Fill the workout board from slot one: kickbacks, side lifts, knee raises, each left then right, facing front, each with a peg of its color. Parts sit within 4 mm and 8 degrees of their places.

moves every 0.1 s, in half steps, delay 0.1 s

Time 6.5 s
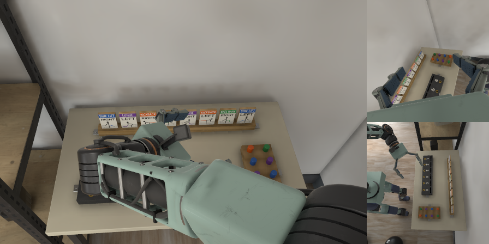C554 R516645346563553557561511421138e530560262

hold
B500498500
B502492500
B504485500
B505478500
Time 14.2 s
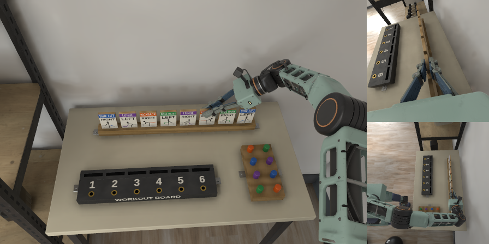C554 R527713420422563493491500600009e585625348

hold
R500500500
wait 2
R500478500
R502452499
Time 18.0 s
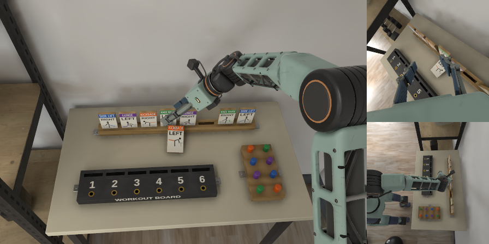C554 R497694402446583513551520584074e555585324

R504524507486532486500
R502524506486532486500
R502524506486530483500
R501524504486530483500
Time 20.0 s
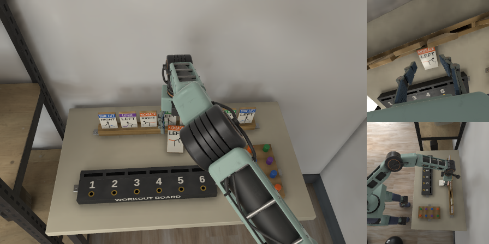C554 R499718405498600497600502500074e515615326

R501522502
R503542503
R501546504
R498538501
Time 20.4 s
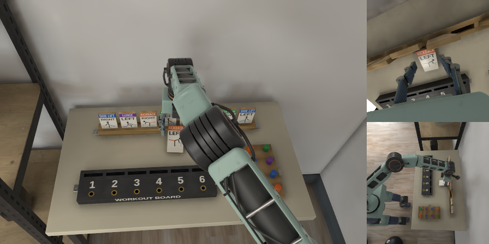C554 R500724405498600497600502500074e515619328

R500522500
hold
hold
R502498499501500502460
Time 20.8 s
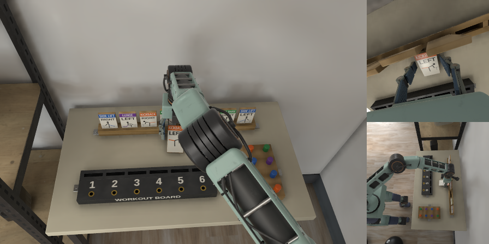C554 R499728405498600497600502500074e515620328

R500500500500500500460
R500500500500500500460
R500500500500500500460
R500500500500500500490
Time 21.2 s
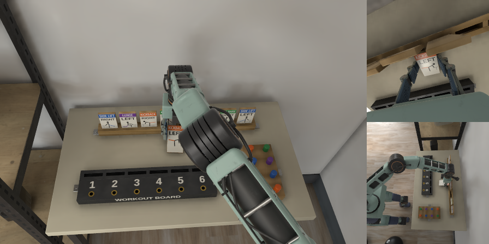C554 R500728405498600498600502500057e515620328

R500500500500500500490
R500500500500500500490
hold
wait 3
R499470496
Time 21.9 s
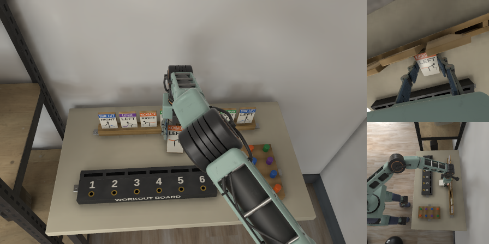C554 R499728405498600498600502500056e515620328

R495438488
R488426479508498501500
R480438475517494502500
R470450476524488501500
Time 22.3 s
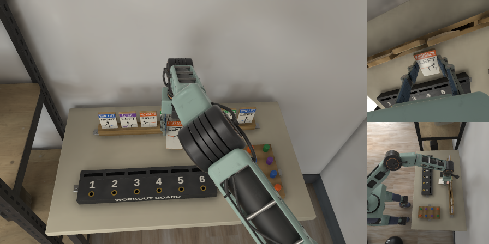C554 R498716402497600502600503502056e513607319

R467464476528486500500
R463474474530484501500
R463480474529482504500
R460484473528480505500
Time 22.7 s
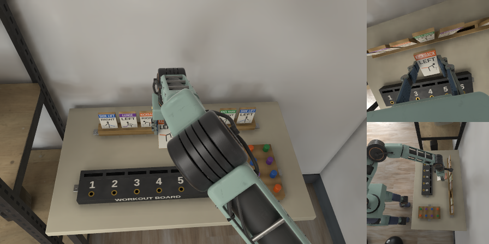C554 R490708397494597523599503514056e510595304

R459490472528480505500
R456494472526480507500
R456496472526480507500
R456496472526480510500
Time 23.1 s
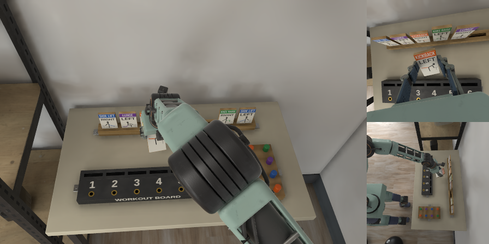C554 R481706391484590541595503530056e513587296

R453498471527482511500
R453496471527484511500
R448496468527484511500e542490535
R441494466530486514500e516504526
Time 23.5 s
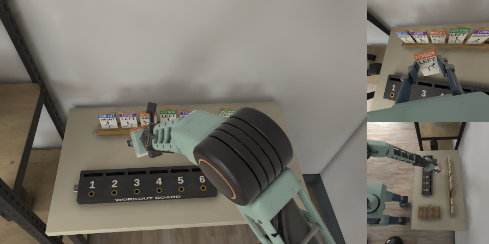C554 R470706384471578556590503543056e522582301

R434496461531492516500e487516513
R432498458531500516500e458528493
R436498460530508514500e437536477
R438498460527516511500
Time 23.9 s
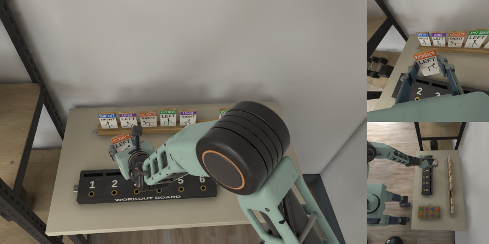C554 R456706375461559571588502547056e515587300

R445500465525522508500
R449502467521526506500
R452502470519530505500
R457502470515532503500
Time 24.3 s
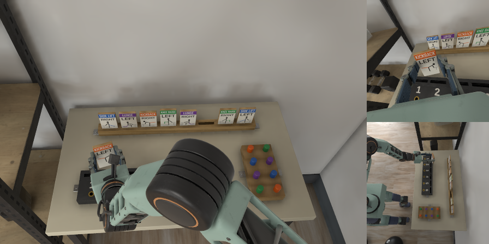C554 R444706368472543586595500531056e499599290

R460508471511530501500
R467520476508524501500
R473528480506516501500
R485520489501508502500
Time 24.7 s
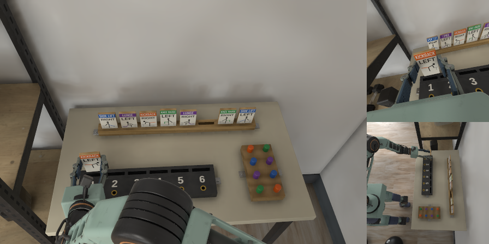C554 R435709362491535593599499510056e489612285

hold
hold
hold
hold
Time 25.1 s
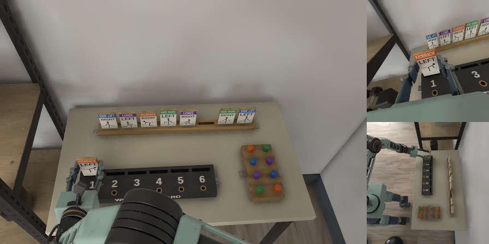C554 R434710361492535593600500508056e489613285

R497502505502500499500
R492506509
R494514508
R498520501500498500500
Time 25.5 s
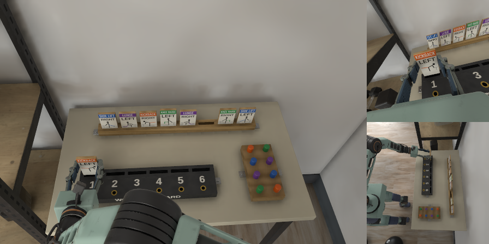C554 R433711362493535594600499508056e488615285

R500524500
R500526500
R500528500
R500524500
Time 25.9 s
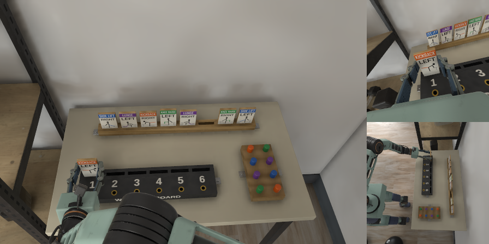C554 R433717362492535593600499509056e487619285

R502514499
hold
R500500500
hold
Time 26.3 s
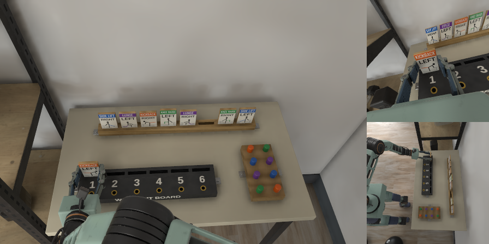C554 R434719362492534594600499509056e486621285

R500500500500500500513
hold
hold
R500500500
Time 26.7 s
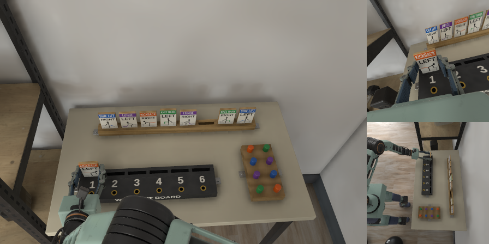C554 R433719362492534594600499509069e486621285

hold
hold
hold
R504484476497500500500
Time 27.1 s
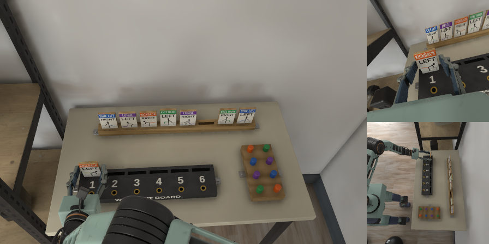C554 R433719362492534594600499509070e486621285

R509472454494498499500
R515474462486492499500
R521488488476486496500
R527492501469482494500
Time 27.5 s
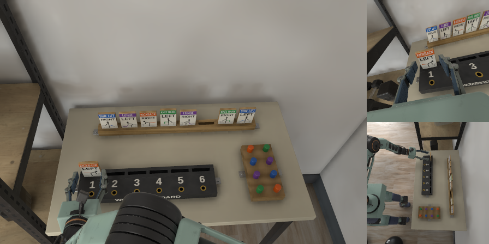C554 R437714355487544589599499515070e491608285

R528494503469482494500
R528494505471482493500
R532496510470480491500
R536496512471478490500
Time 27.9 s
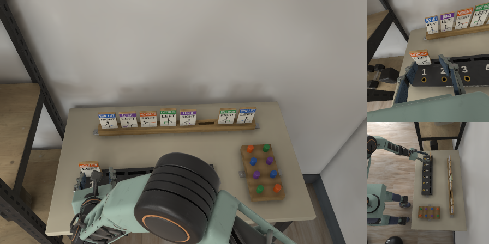C554 R443713356478564574595499530070e504593292

R536496512474478490500
R537496513474476490500
R542496517475476489500
R549494519480474488500
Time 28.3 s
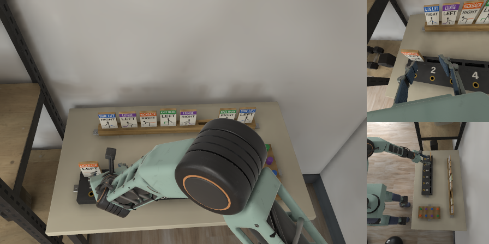C554 R452712359472579555588499547070e516585298

R548494517483474488500
R530496511488484495500e514486491
R508500504e487498475
Re476502468
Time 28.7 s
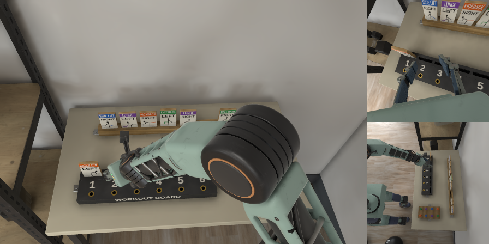C554 R459711362469584544582501557070e520581296

R499502498502500499500e476504471
R505500503500496500462e484502477
R530496514496484495500e498496488
R558494522491474492500e522488511
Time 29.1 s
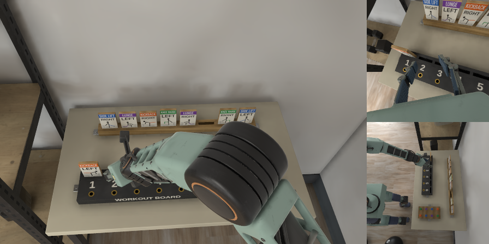C554 R461711363468585541579500562059e517581292

R574490527492466494500e552480540
R585492531496464495500e571480555
R586492532501466502500e581484557
R592494530504466505500e579490552
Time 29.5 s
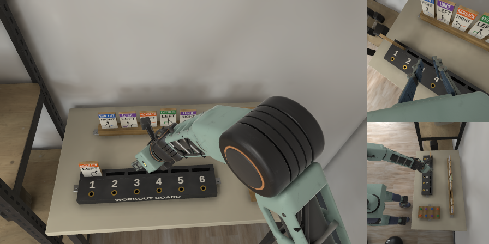C554 R479709369461587530561500580032e531577302

R594494529506466511500e573494544
R597496529507468512500
R600496529507472515500
R598498528508474516500
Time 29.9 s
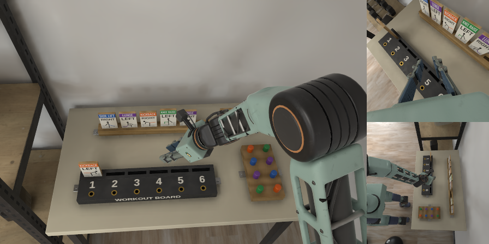C554 R500708376447581523540500591032e546577311

R601500528507478518500
R600500527506480516500
R600502524504484515500
R602502522504486515500
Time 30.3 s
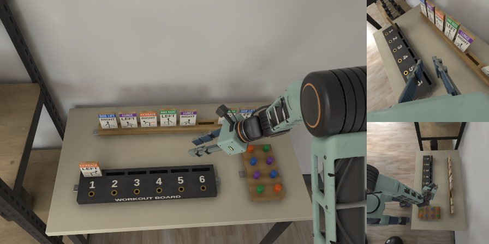C554 R522708381434573518526500596032e559582322

R600500524503488513500
R600502524503492510500
R600502524502494509500
R600504524501496504500
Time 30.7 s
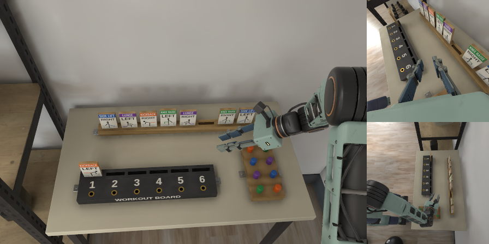C554 R544708386427566514519500598032e571590330

R600512524500496503500
R590522521e544546531
R567540518501500502500e533548530
R537548511
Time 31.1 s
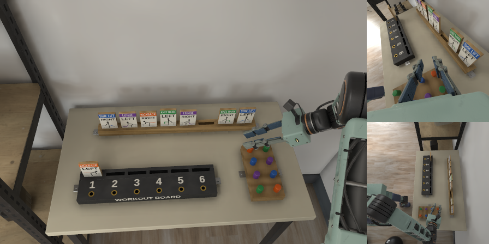C554 R563713391425565513517500599032e581600336

R517532504
hold
R500500500
hold
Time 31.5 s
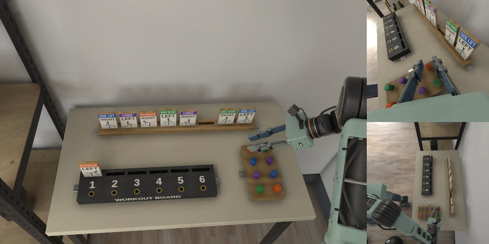C554 R565717391425565513517500598032e583603338

R500504500
R499514498
R499526498
R500528500
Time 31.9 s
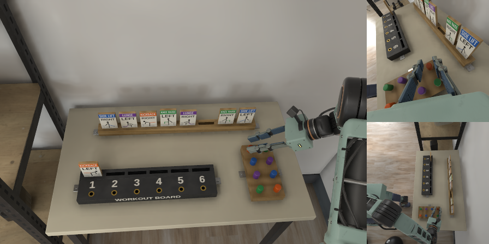C554 R565720391425565513517500598032e583605339

R500524500498502501500
hold
hold
R500500500500500497468
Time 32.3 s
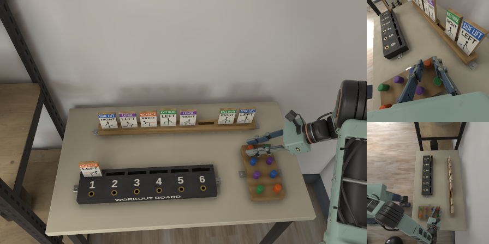C554 R565723391425565513518501598032e584607340

hold
R500500500500500500500
R500500500
hold
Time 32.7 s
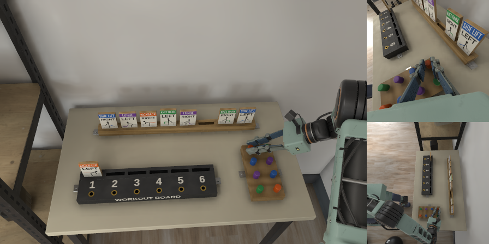C554 R565723391425565514518500598019e584607340

hold
hold
hold
R500478500
R499454498
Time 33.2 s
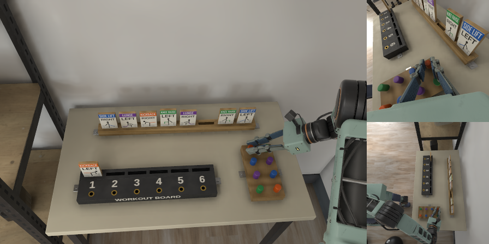C554 R565722391425565514518501598018e584606340

R492430496
R482422494
R453434484
R424460474
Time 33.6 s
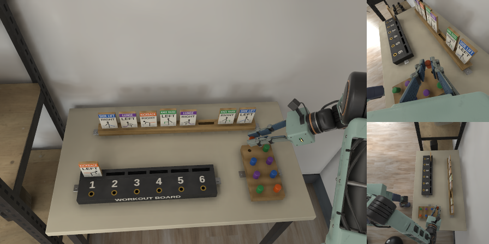C554 R560706389426565514519500598018e579594332

R406486471
R401502468
R399510466e454482486
R399510466
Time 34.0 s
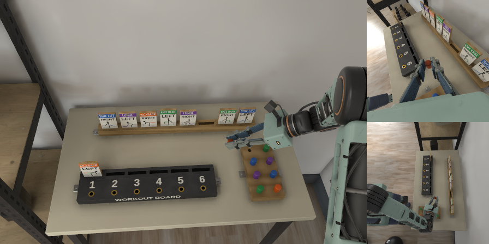C554 R539706382425565514518500598018e569587328

R401508468
R399508466
R399508466
R401508465
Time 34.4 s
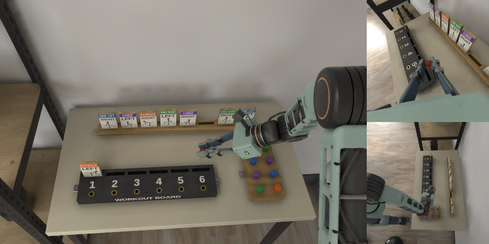C554 R517707375426565514519500598018e561584324

R398510465
R399508466
R401508468
R402508467
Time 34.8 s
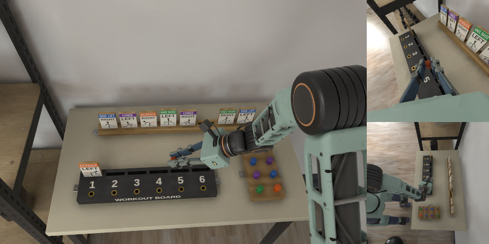C554 R494709368426565514518500598018e552583322

R402508467e449504488
R399508466
R399508466
R399508466500500500500
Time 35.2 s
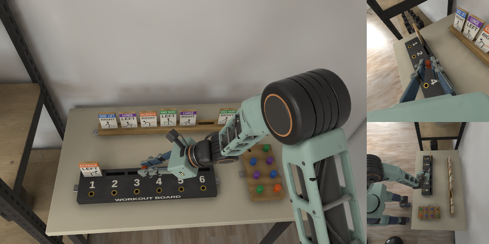C554 R472712360426565514518500598018e541585319

R402508467
R401508468
R399510466
R402512467
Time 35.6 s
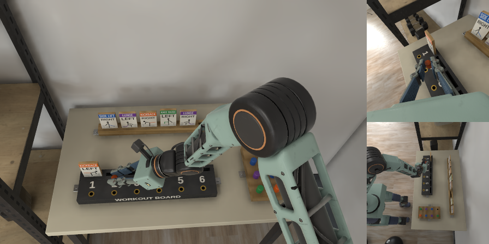C554 R450714353426565513518500598018e529588316

R420518473e438524476
R441522479e436524470
R470514489e461516478
R489504496e485506491
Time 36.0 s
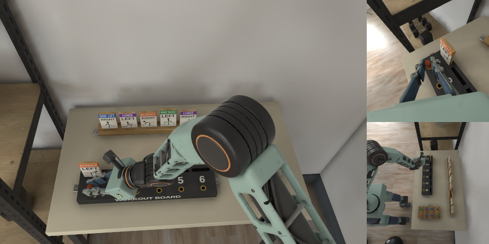C554 R436718348426565514518500598018e518593311

Re499500498
hold
hold
R501502502
R501508502
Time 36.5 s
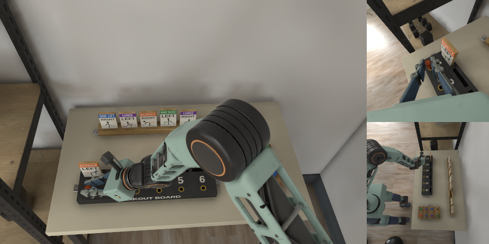C554 R436718348425565514518500598018e517593311

R501516502e488512502
R501522502e480516498
R500522500e478518495
R500520500e481516495
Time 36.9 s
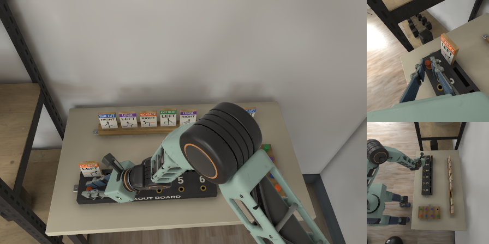C554 R437722348425565514518500598018e514596311

R500512500e489508496
Re496502498
hold
hold
R501502502499500498513
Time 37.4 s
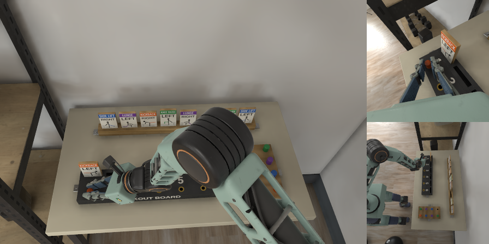C554 R437723348425565514518500598018e512597310

hold
R500502500500500500500
hold
R500498500
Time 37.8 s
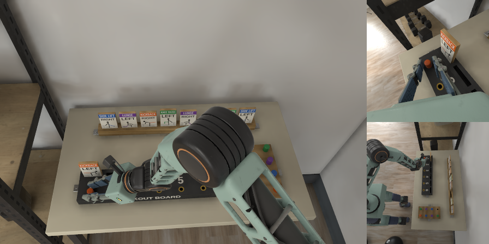C554 R437724348426565514518500598032e513597310

hold
hold
hold
R530476496
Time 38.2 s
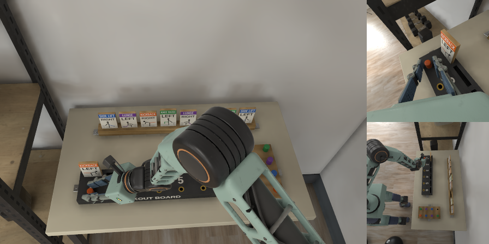C554 R437723349426565514518500598032e513597310

R560454497
R565452529501496502500
R556464565498492501500
R545474590498490501500
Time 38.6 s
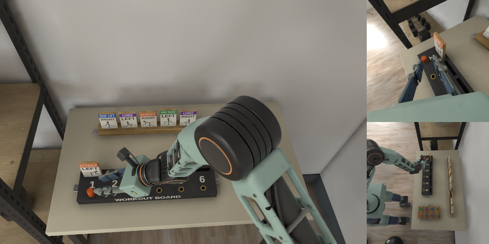C554 R449714355425565512516500599032e523590313

R542474598500488503500
R539476595500488503500
R539478595501488502500e519524536
R539478595501488502500
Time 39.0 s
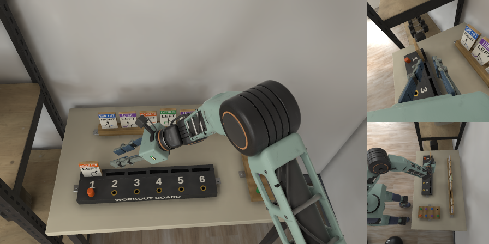C554 R459709376423564505507500600032e530594322

R539478595500488503500
R542478598500490503500
R541476596501490502500
R539478595501490502500
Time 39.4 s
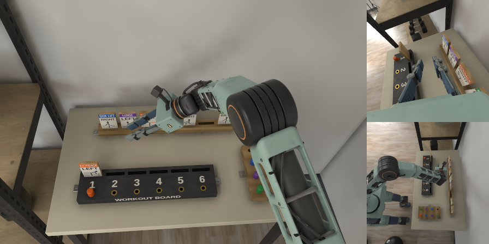C554 R468704397423563498498501600032e534603332

R539482595500490503500
R532494580501494502500
R524502563501498502500
R510502534
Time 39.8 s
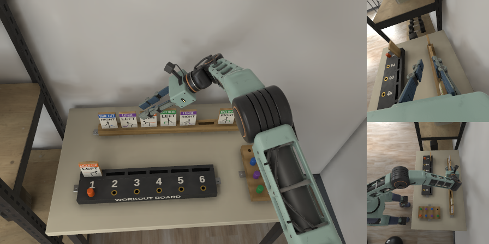C554 R475702414423563492492502600032e539618341

hold
R498498501
R500500500501500502500
hold
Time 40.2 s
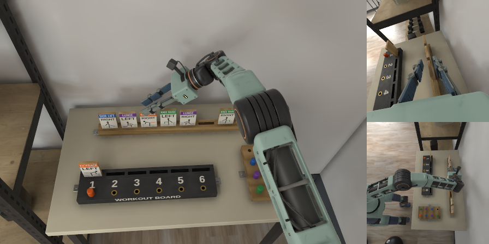C554 R475703415422562493492501600032e540619342

R498504501
R497522500
R498542501502500499490
R498548501
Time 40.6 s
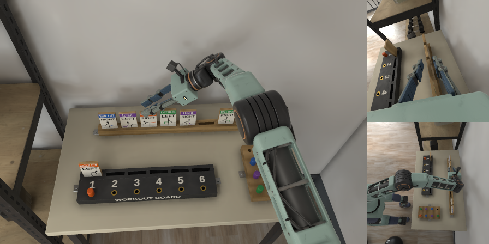C554 R475707416422563493492501600032e540622343

R498538501501500502500
R501520502
R501506502
hold
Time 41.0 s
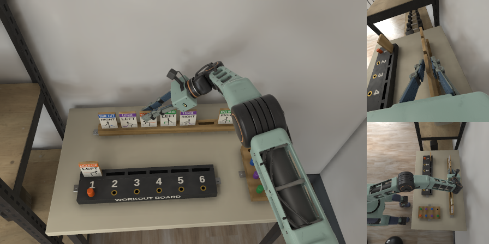C554 R475713416422562493492500600022e540626344

R499500498500500500478
hold
hold
hold
hold
